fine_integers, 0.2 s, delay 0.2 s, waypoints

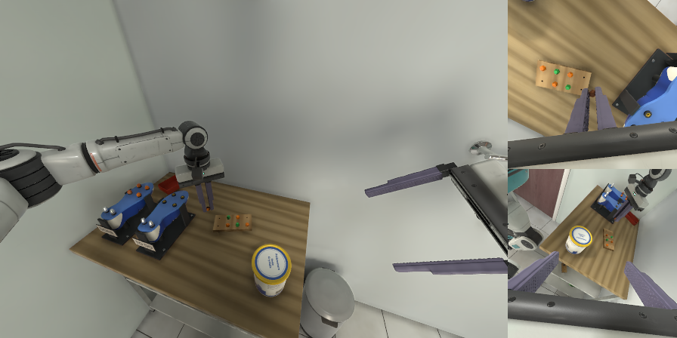R 424 -170 271, 8 78 -62, 91 20 36, 128. L 526 274 110, 1 0 -100, -61 79 0, 12. Base. Camera 156 21 541, 81 20 -55, 24 -97 0
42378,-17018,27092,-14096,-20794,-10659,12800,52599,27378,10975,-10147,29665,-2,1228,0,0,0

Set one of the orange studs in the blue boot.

42372,-16961,27135,-14100,-20795,-10652,12800,52180,32961,14682,-20240,24011,-11,869,-14,0,1
